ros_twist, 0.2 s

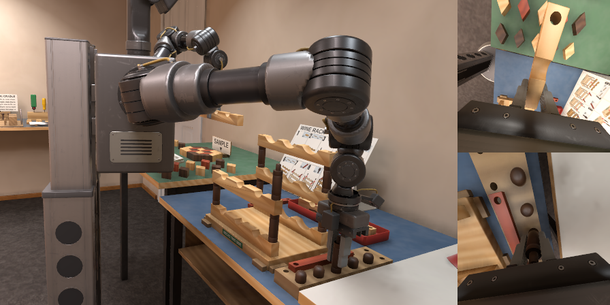R 482 -356 62, 0 0 -100, 27 -96 0, 22. L 334 372 307, 0 0 -100, 96 28 0, 24. Base. Camera 44 -1050 439, 24 95 -19, 97 -24 5

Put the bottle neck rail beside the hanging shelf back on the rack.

right_twist: {linear: {x: 0.002, y: 0.000, z: 0.035}, angular: {x: 0.00, y: 0.00, z: 0.00}}
right_gripper: {position: 0.000}
left_twist: {linear: {x: 0.000, y: 0.000, z: 0.000}, angular: {x: 0.00, y: 0.00, z: 0.00}}
left_gripper: {position: 0.000}
cmd_vel: {linear: {x: 0.000, y: 0.000}, angular: {z: 0.00}}
